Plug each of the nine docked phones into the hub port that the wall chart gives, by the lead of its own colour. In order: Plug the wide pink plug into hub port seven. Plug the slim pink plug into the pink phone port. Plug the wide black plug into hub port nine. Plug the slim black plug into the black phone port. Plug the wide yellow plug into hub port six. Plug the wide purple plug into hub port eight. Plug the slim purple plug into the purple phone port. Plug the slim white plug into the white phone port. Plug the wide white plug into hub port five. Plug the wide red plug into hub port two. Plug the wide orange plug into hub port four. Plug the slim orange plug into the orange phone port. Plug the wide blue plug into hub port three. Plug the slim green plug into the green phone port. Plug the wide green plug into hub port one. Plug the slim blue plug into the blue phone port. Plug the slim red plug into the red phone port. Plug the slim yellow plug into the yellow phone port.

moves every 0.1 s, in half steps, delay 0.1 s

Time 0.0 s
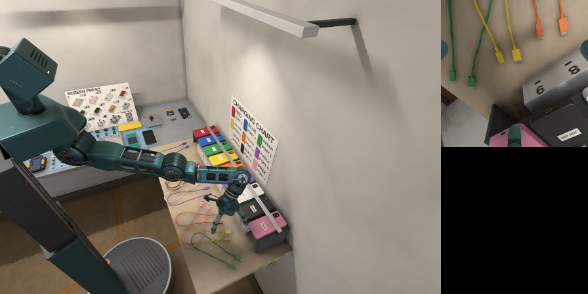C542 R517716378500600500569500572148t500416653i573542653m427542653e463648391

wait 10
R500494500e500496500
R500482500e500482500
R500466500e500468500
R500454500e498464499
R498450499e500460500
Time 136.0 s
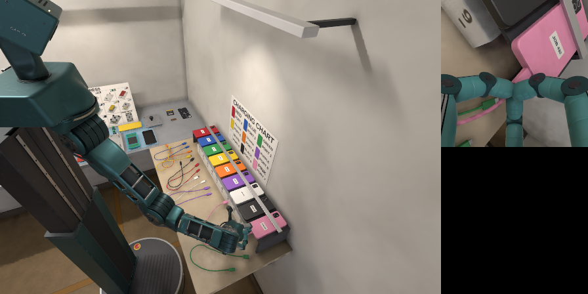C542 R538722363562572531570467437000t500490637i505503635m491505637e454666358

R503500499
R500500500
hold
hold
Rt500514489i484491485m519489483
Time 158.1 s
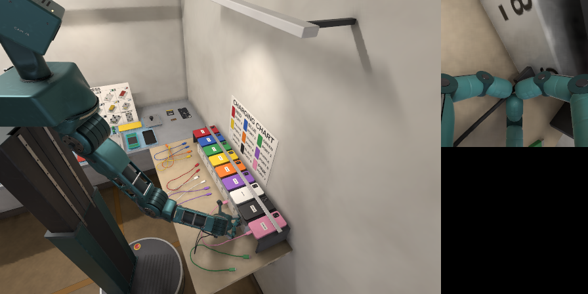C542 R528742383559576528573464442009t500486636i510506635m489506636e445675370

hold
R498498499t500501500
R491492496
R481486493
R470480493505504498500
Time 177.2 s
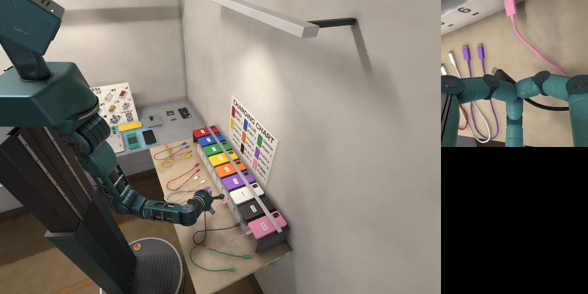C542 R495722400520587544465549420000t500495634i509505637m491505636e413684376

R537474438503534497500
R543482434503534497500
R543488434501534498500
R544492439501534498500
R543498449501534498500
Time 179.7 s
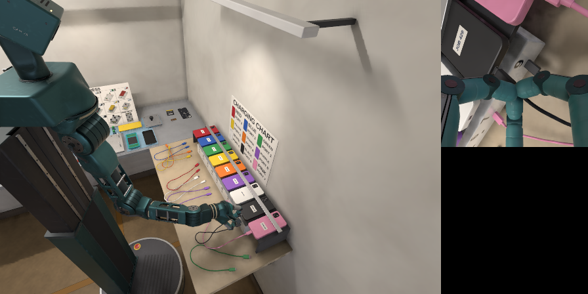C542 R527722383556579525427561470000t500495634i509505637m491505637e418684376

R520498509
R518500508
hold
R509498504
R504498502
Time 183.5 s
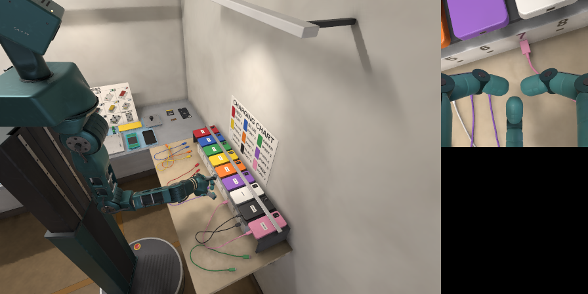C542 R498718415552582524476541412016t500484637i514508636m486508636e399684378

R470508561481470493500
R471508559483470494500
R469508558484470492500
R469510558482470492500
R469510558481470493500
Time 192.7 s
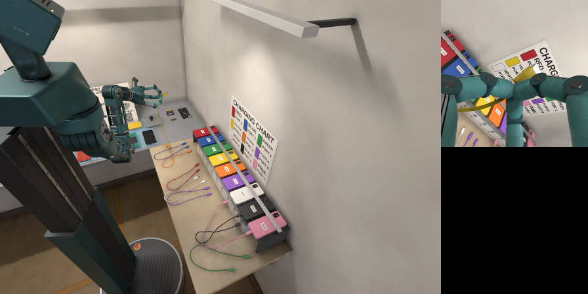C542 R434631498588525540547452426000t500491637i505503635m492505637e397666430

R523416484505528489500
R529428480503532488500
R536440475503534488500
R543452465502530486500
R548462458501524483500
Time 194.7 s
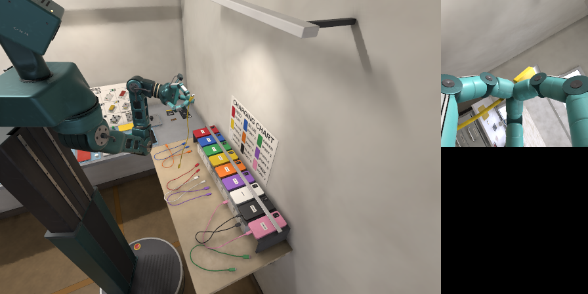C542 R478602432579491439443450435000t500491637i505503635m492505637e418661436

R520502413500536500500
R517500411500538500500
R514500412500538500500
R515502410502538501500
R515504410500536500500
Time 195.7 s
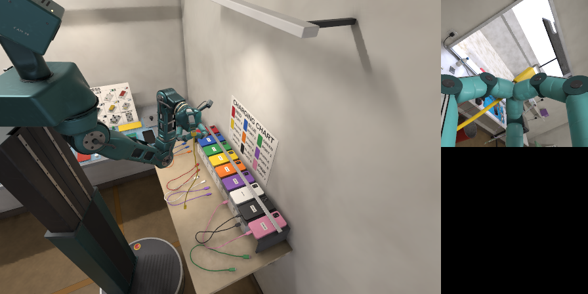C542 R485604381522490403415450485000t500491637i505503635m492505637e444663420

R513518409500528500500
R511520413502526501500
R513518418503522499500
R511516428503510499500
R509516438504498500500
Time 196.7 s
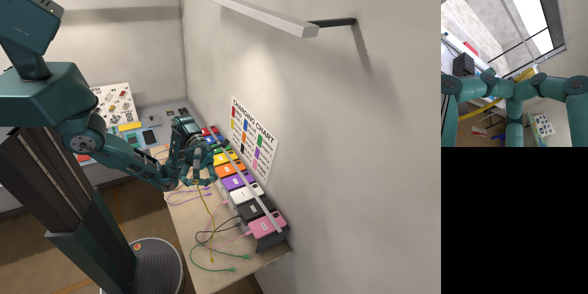C542 R490612343499494400413450504000t500491637i506503635m492505637e453668394

R503502484
R502502492
hold
hold
hold
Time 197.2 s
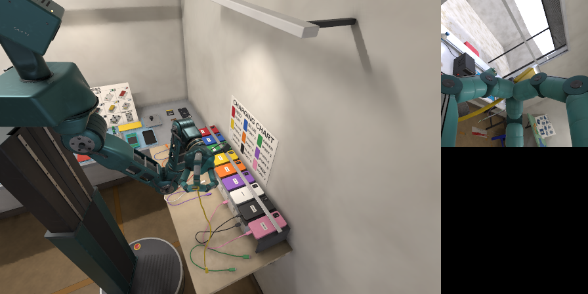C542 R490613339500494400413450503000t500491637i506503635m492505637e453669391

hold
hold
R496514505498504499500
R490532513496508500500
R484554521496510500500
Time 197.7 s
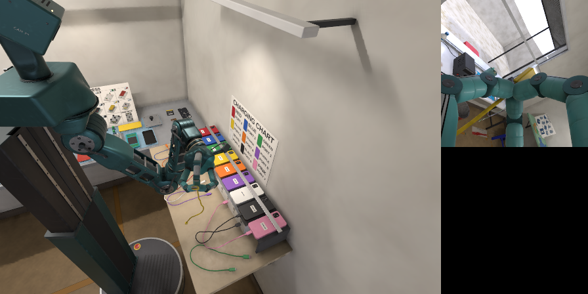C542 R490614340499494400413450504000t500491637i506503635m492505637e452670391

R478574529496510500500
R472588533497508501500
R468594536500508500500
R468596536500512500500
R471596535500516500500
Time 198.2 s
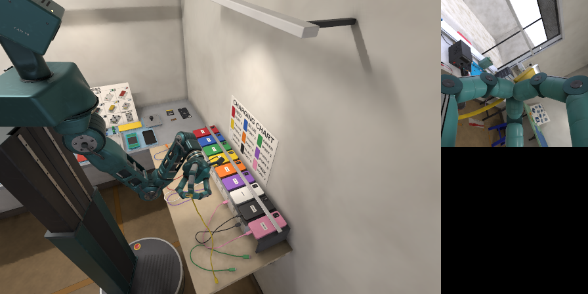C542 R484634347490491401414450513000t500491637i506503635m492505637e433679390

R472596538497518501500
R470594541493520501500
R469588543483516503500t500516487i483490484
R471582544475508506500
R474570543470502508500
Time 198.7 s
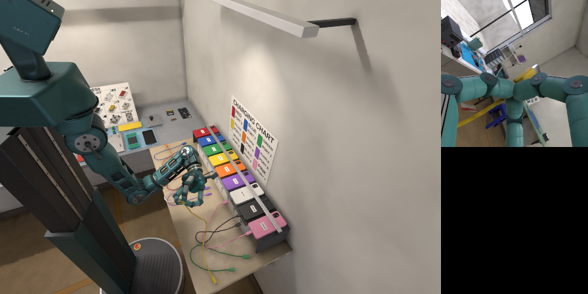C542 R475659358476483405418451530000t500491637i506503635m492505637e421683387

R478560538468498507500
R478556538468496507500
R477558540468492507500
R474562547473484505500
R470566552483476503500
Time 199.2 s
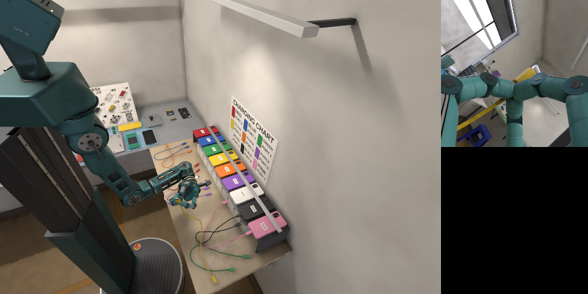C542 R469675370481453414421456542000t500491637i506503635m492505637e415684386

R470564550502472501500
R477558546516472499500
R485548542527478499500
R492542536533484500500
R497536531537488501500
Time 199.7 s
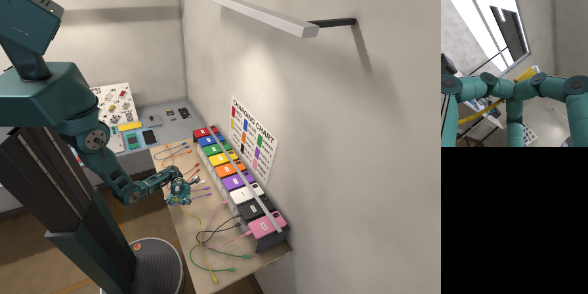C542 R463692383502456410413455520000t500491637i506503635m492505637e412684388

R500532529536492503500
R505528528536492503500
R507526528536492503500
R508524526533490504500
R509524524533490504500
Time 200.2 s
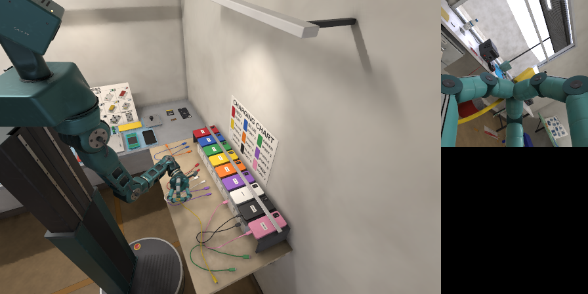C542 R463701391512488401413450496000t500491637i506503635m492505637e412683390

R512524521532488506500
R516522523532486506500
R519522522532486508500
R520524523530484507500
R522524523529484509500
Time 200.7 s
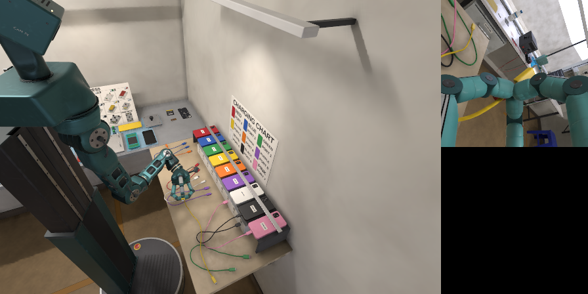C542 R467709398523519404418451471000t500491637i506503635m492505637e411684388

R524524524529482509500
R524524524531482510500
R522524523530484512500
R523522522527484513500
R523522522527482513500
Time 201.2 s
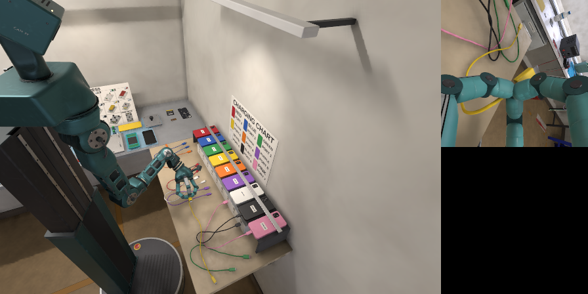C542 R474716404534546418429455446000t500491637i506503635m492505637e409684385

R522522519527482513500
R519520515526480514500
R517518515524476515500
R516514514522474514500
R515514511518474513500
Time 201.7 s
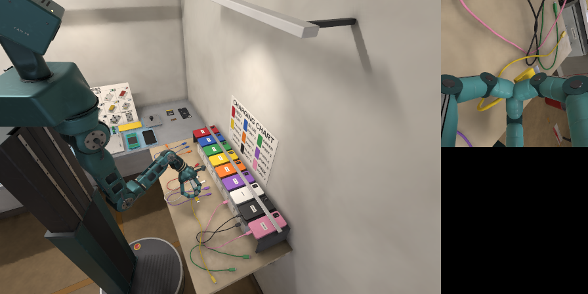C542 R480723410540568439446463424000t500491637i505503635m492505637e407684380

R515514511518474513500
R513514510516472514500
R513512510514470513500
R512512512512468512500
R512512512510468511500
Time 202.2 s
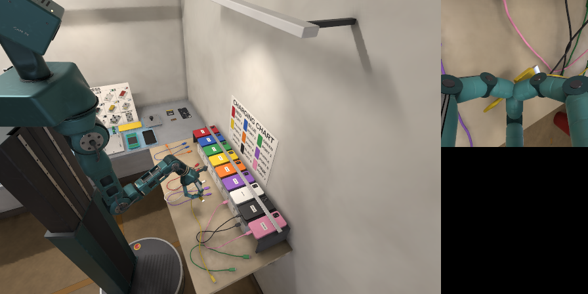C542 R484727414543582463476472407000t500491637i505503635m492505637e404684377

R514514513508468512500
R517516515508468512500
R519516515506468511500
R516516514505466509500
R517516512503466508500
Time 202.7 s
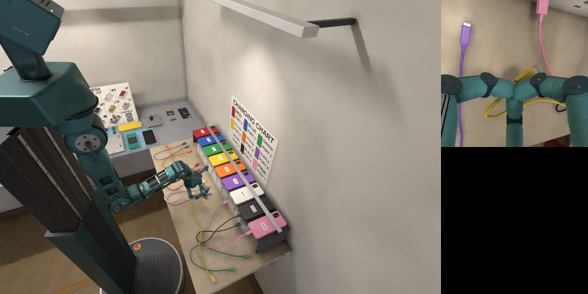C542 R488731418542588481504477403000t500491637i505503635m492505637e407684379

R515516511501466507500
R515514511501466507500
R515514511501466507500
R517514512501464503500
R516516514500464500500
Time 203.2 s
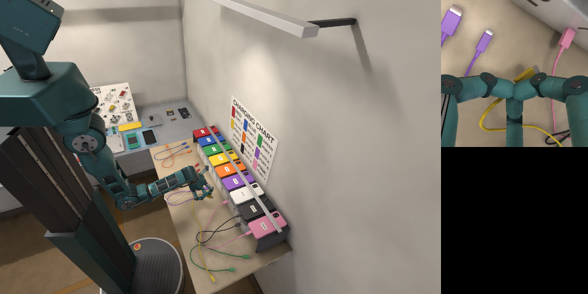C542 R492735422540591496536480409000t500491637i505503635m492505637e415684382

R515514511500466500500
R515512511501466498500
R514512508502470496500
R512510508502474492500
R514512508502476490500
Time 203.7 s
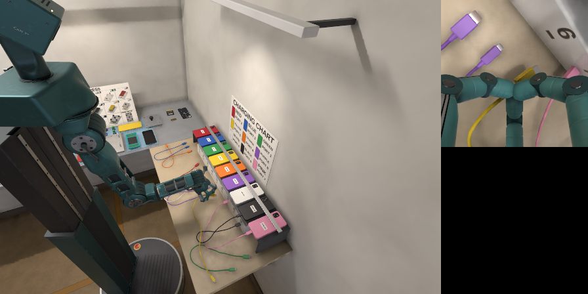C542 R496739425541591510563480425000t500491637i506503635m492505637e421683384

R518514508503480488500
R522510510503484488500
R520508509504488491500
R517506506503492493500
R512504503503494493500
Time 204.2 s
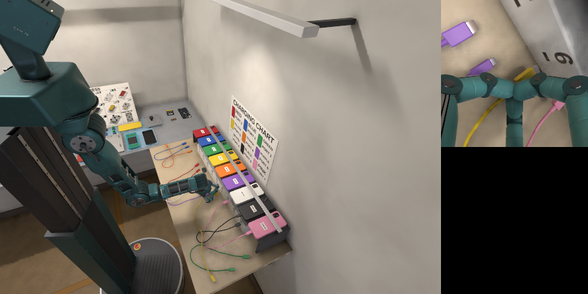C542 R501742428547586520573475436000t500491637i506503635m492505637e424682385

R505500503
hold
hold
hold
hold
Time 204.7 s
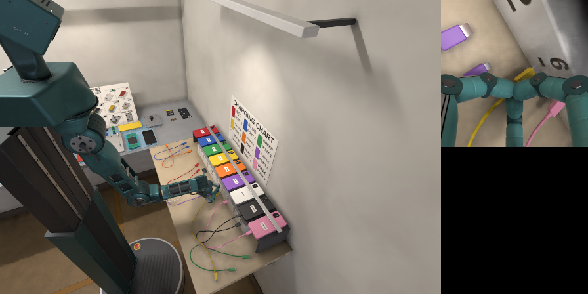C542 R503742429549584522574473438000t500491637i506503635m492505637e425682385

R500502500500494496500
R500502500501490494500
R498502499502488492500
R498500499502488492500
R499500497502490492500
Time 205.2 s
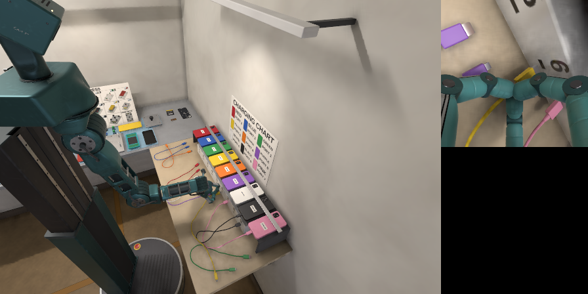C542 R503742429551582526576471442000t500491637i506503635m492505637e424682384

R499500497501492494500
R500500500502494496500
hold
hold
hold
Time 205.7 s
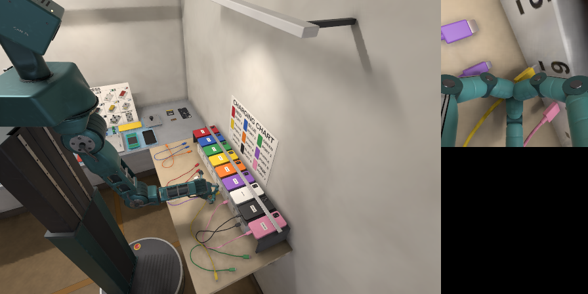C542 R502742429553579530579468447000t500491637i506503635m492505637e423683383

hold
hold
R504500502500502500500
R505500503
R505500503
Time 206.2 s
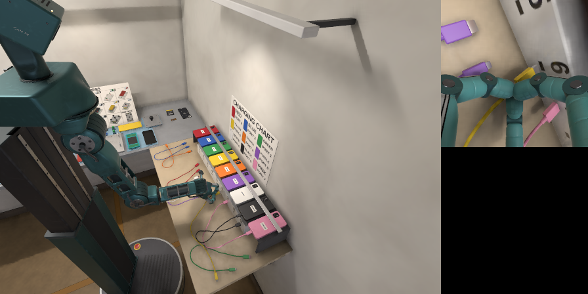C542 R503742429553579530578468447000t500491637i506503635m492505637e423682384

R509500504
R513500506
R513500506
R515498507
R518498508
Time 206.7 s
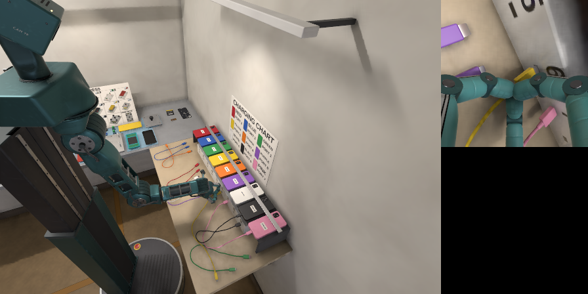C542 R505743430553579530578468447000t500491637i506503635m492505637e426682384

R520498509
R520498509
hold
R508498502
R503498499
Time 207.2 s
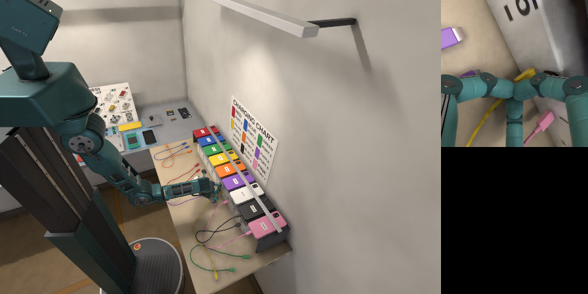C542 R506743431553580530578468447000t500491637i505503635m492505637e428681385

R498500499
R496500498
hold
hold
hold
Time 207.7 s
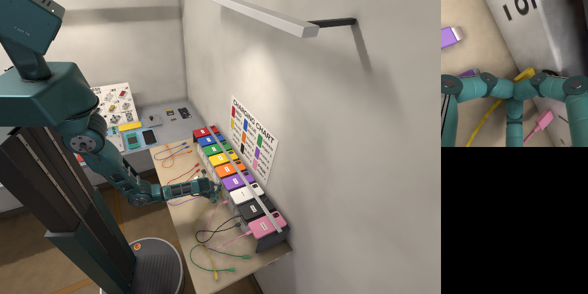C542 R506742430553579530578468447000t500491637i506503635m492505637e426682385

Rt500514488i485491485m519489482
Rt500506493i493496493m510494490
Rt500497498i504502499m498501497
Rt500493499i508505501m494503499
Rt500492500m493504500
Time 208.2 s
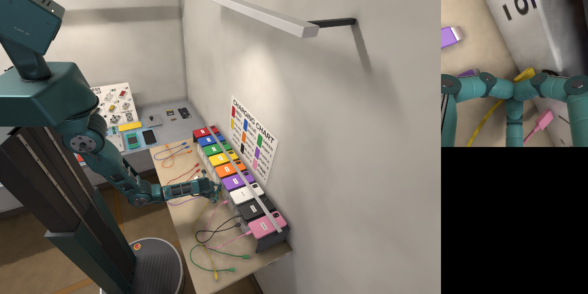C542 R506742430553579530578468447002t500490635i507504634m491505635e426682385

hold
Rt500499501m498501501
hold
R496496498t500501500
R487488494
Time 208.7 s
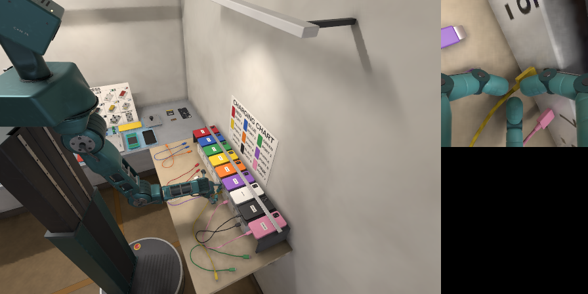C542 R506742430553579530578468447016t500484637i514508636m486508636e426682385

R476480491499502502500
R466472489498504504500
R453476507496510509500
R444490540495516515500
R444506560494518517500
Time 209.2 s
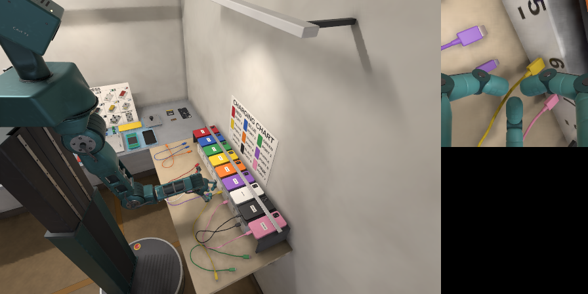C542 R496737430551582525577470443015t500484636i514508636m486508636e419683383

R446518556494518517500
R457520540496514514500
R470518526498510510500
R483512514499506506500
hold
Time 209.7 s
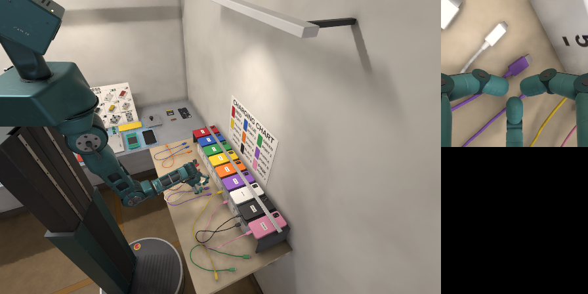C542 R485742442543589515571477434015t500484636i514508636m486508636e417683386

hold
R500500500
hold
R504508502
R514520504501502498500
R519526507501504498500
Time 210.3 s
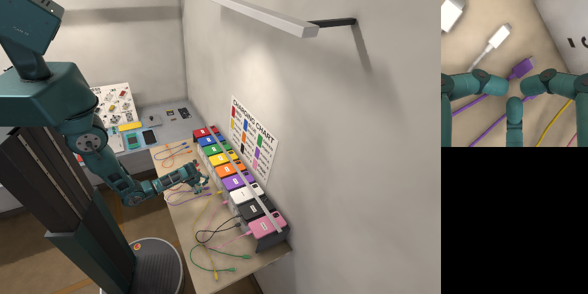C542 R485743442542589515571477434015t500484636i514508636m486508636e417683386

R517526506500504500500
R511522505
R505516503
R502510501
hold
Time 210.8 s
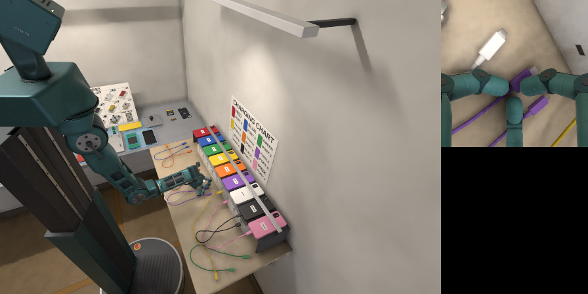C542 R488749443543589514570477432015t500484636i514508636m486508636e421683388

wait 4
R500502500
hold
R500500500
hold
hold
hold
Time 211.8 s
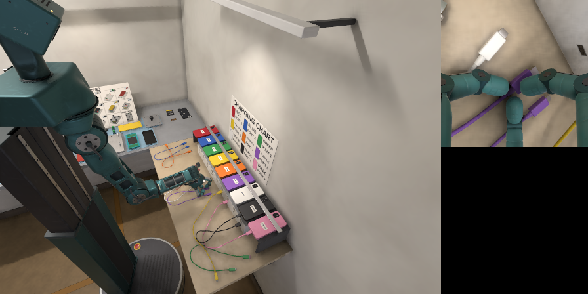C542 R488749443543589514570477432015t500484636i514508636m486508636e421683388

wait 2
R502500501t500501500i499500500m501499500
R503502499t500505500i496498500m504498500
hold
R500502500t500502499i497498498m503498498
Rt500507495i490494493m510494493
Rt500508495i489494492m511494492
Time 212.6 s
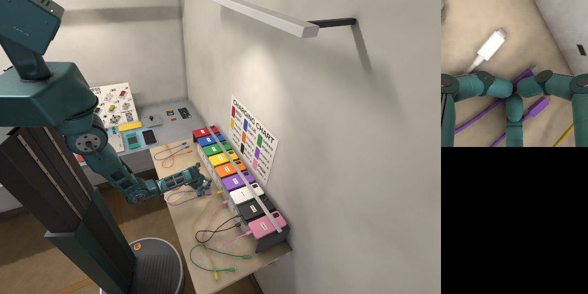C542 R489749443543589514570477432007t500488636i510506636m489506636e421682388

Rt500506497i493496496m508495495
hold
Rt500506497
hold
Rt500504498i497498499m507496496
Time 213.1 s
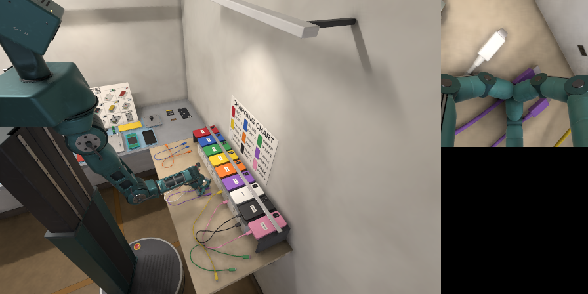C542 R489750443543589514570477432001t500490635i506503633m491505635e421682388

Ri498499499m506497496
R502498501499502502500t500507496i494496496m510494493
R500492500497504505500t500510493i490494492m514492489
R494478504498506510500
R487462509496508514500t500511492i489494491m514492488
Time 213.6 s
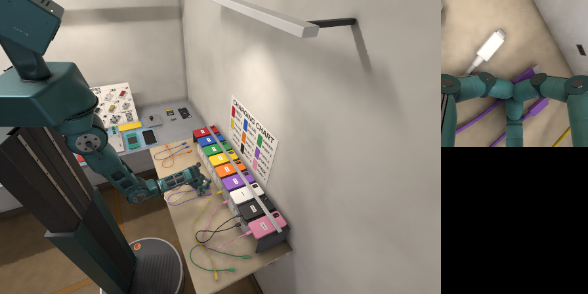C542 R489749443542590513569478431001t500490636i506503634m491505636e422682389

R473440516496506514500
R460422521498504510500
R452412522t500512491i488493489m516491486
R450408523499502502500t500513490i486492488m518490484
R447408524499504502500t500515489i484491486m519489482
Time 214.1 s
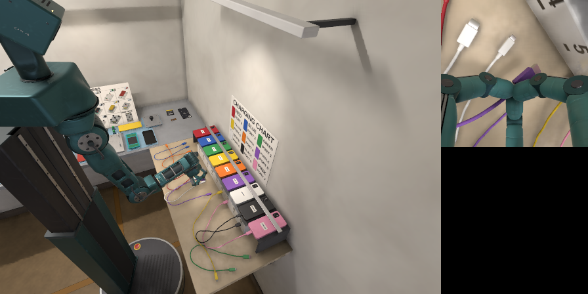C542 R480732448534594509568483428001t500490636i505503634m491505636e421682390

R447408524499506502500t500515488i484491485
R450412523500514500500m520489481
R451418520501526498500
R453428516502532492500
R457436513500532487500
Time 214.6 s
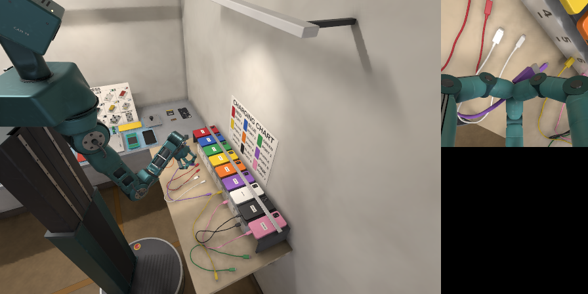C542 R466707454535594505559482421000t500491636i505503634m492505637e418682393

R457440511500528480500t500513490i486492488m517490484
R456442509500520471500t500512491i487493489m516491486
R460448506498512466500i488493490m515491487
R462450507499508464500t500513490i486492488m517490485
R462452507497504463500t500514490i486492487m518490484
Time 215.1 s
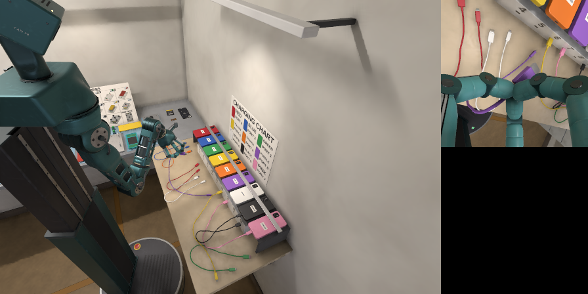C542 R455691456555584496535472411000t500491636i505503634m492505637e413682397

R463454505497502463500t500511492i489493490m515491487
R464454506497500463500t500512491
R464452506495500463500
R464448506495500463500i488493489
R465444504497500463500
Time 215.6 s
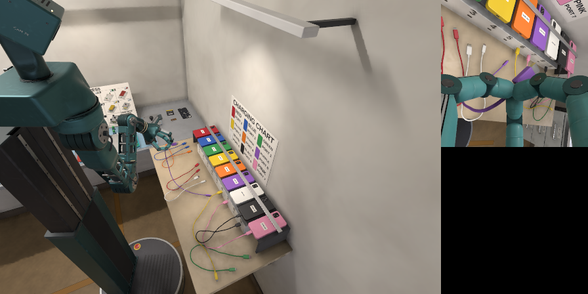C542 R446677458580560493522460411000t500491637i505503635m492505637e405682399

R473440496497500463500i488493490
R481436489495502463500
R495432482495502463500t500514489i486492487m517490484
R510430474497502463500t500512491i488493490m515491487
R522424466496508465500m516491486
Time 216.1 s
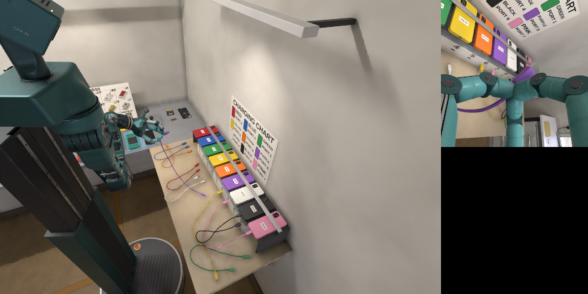C542 R440660456595529491507452413000t500491637i505503635m492505637e399681401

R533420462495516467500t500514489i486492487m518490484
R536416466495524472500t500515488i484491485m519489482
R533414471496528476500t500516488i483490484m520488481
R535414476494530480500t500516487
R538416480493530481500
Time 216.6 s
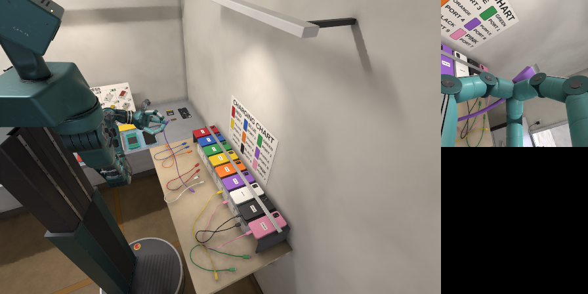C542 R448637446597502475479450416000t500491637i505503635m492505637e398679407

R541414483495530487500m521488480
R542412486497530492500t500515488i485491485m519489482
R544416491499528497500t500514489i486492487m517490484
R544424496500524500500t500512491i488493489m516491486
R543436502500516500500
